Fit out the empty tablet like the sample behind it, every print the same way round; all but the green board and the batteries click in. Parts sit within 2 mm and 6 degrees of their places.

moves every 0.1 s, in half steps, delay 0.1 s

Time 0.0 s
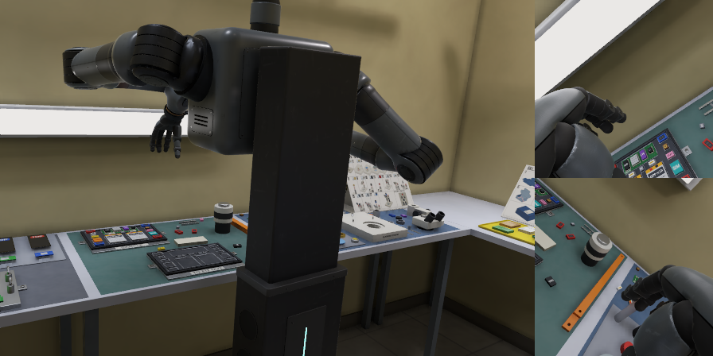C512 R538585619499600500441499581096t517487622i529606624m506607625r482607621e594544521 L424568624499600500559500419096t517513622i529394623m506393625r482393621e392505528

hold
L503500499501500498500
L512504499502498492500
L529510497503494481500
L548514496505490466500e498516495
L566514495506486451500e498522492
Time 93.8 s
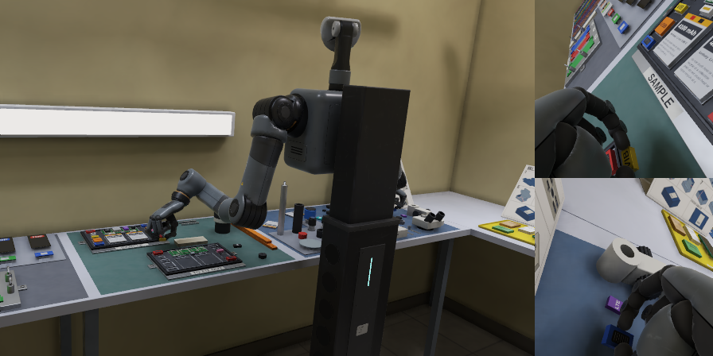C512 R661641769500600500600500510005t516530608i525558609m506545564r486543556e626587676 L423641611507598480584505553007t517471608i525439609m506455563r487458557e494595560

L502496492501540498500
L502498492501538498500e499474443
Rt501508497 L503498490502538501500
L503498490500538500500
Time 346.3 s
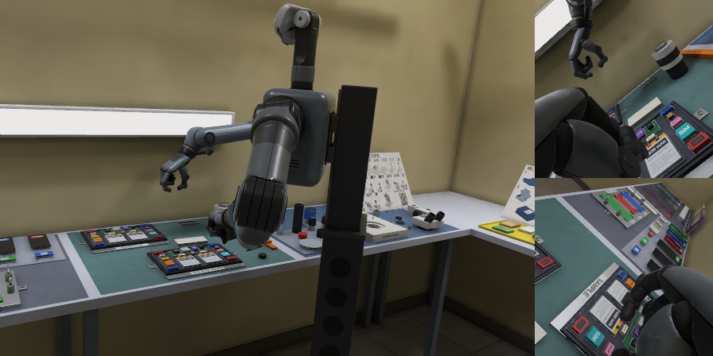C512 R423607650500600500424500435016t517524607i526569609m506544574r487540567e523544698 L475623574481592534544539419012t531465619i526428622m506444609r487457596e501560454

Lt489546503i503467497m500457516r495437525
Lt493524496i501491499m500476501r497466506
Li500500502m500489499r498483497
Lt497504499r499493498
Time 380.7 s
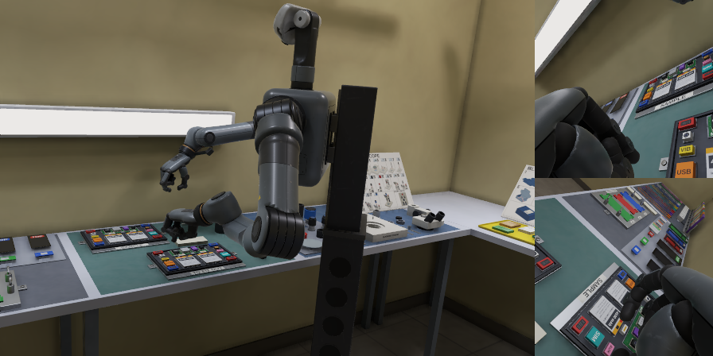C512 R423607650500600500424500435016t517524607i526569609m506544574r487540567e523544698 L442623568465592518582539459000t523457594i525439628m506456586r487461572e511577466

Lt495549520i503467497m500443530r495436542
Lt497535502i502478495m500462510r495442519
Lt499517497m500480500r498473502
Lt500507498r499489498
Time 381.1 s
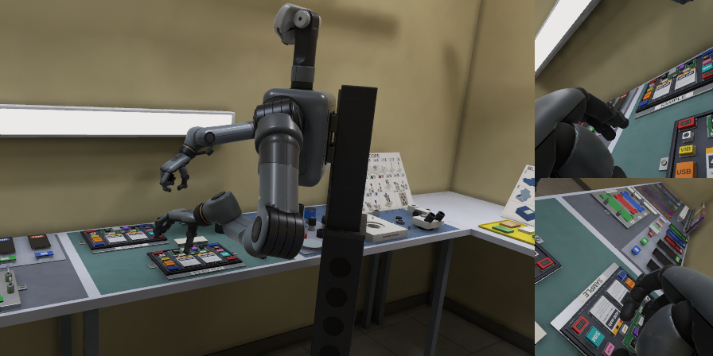C512 R423607650500600500424500435016t517524607i526569609m506544574r487540567e523544698 L442623568465592518582539459094t517508623i529397624m506399625r483399622e511577466

hold
hold
hold
hold
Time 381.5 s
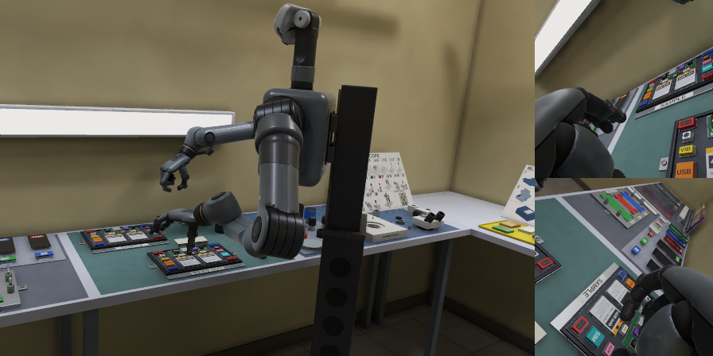C512 R423607650500600500424500435016t517524607i526569609m506544574r487540567e523544698 L442623568465592518582539459096t517513622i529394623m506393624r482393621e511577466

hold
hold
hold
hold
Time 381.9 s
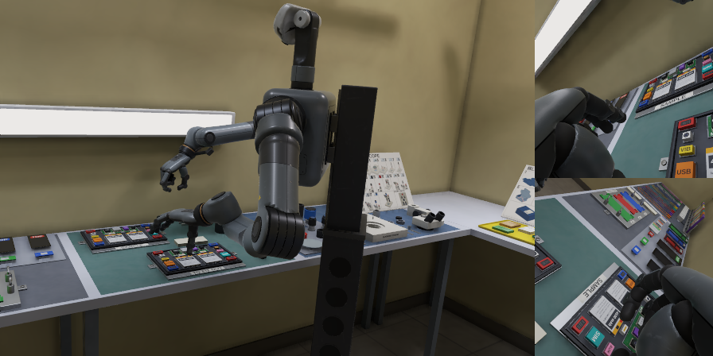C512 R423607650500600500424500435016t517524607i526569609m506544574r487540567e523544698 L442623568465592518582539459096t517513622i529394623m506393624r482393621e511577466

hold
hold
hold
hold
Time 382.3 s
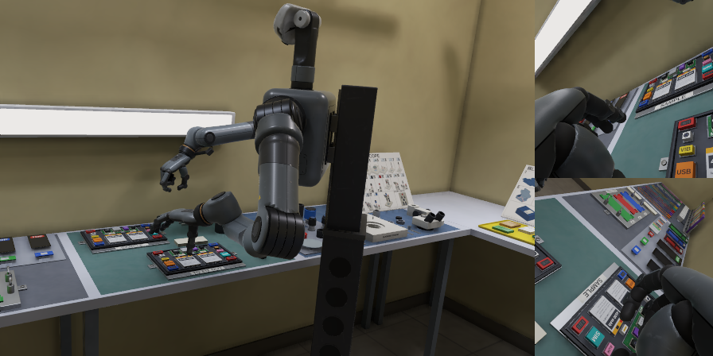C512 R423607650500600500424500435016t517524607i526569609m506544574r487540567e523544698 L442623568465592518582539459096t517513622i529394623m506393624r482393621e511577466

done
